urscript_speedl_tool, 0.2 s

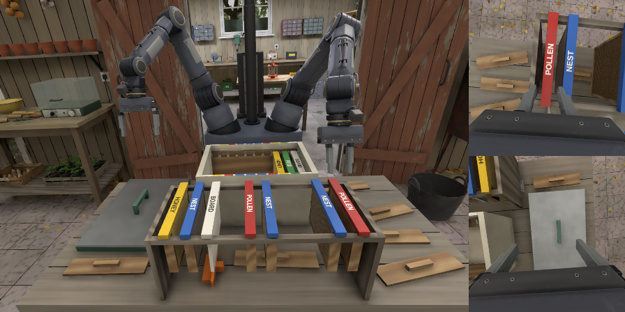R -353 296 860, -1 97 -26, -100 0 4, 110. L 279 355 631, -1 94 -34, -100 0 3, 40. Base. Camera 639, -2 43 90, 100 5 0

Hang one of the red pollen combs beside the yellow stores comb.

speedl(in_tool([0.000, 0.000, 0.000, 0.00, 0.00, 0.00]), a=5) # right
rq_move(0) # right
speedl(in_tool([0.093, 0.004, 0.092, 0.00, 0.00, 0.00]), a=5) # left
rq_move(163) # left
set_base([0.000, 0.000, 0.00])
